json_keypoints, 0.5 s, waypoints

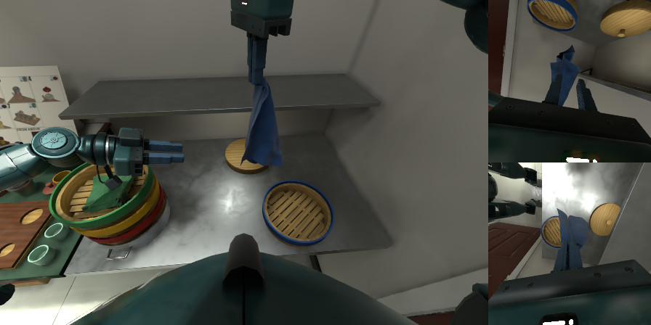R 472 -23 476, 1 0 -100, 89 45 1, 2. L 431 160 313, 31 -89 -35, 95 32 0, 29. Base. Head 0 46. Camera 110 0 609, 70 0 -72, 0 -100 0
{"right": {"points": [471.5, -22.8, 596.1, 462.3, -27.7, 476.0, 482.2, -17.6, 476.1]}, "left": {"points": [394.3, 266.2, 354.0, 454.0, 167.7, 312.7, 407.9, 151.8, 312.5]}, "base": [0.0, 0.0, 0.000], "head": [-0.001, 0.800]}

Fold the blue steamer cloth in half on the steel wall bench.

{"right": {"points": [468.4, -24.1, 596.0, 461.6, -31.0, 476.0, 476.5, -16.3, 476.1]}, "left": {"points": [415.9, 265.0, 355.1, 463.5, 160.3, 313.1, 415.9, 150.0, 312.9]}, "base": [0.2, 0.0, 0.000], "head": [0.002, 0.798]}
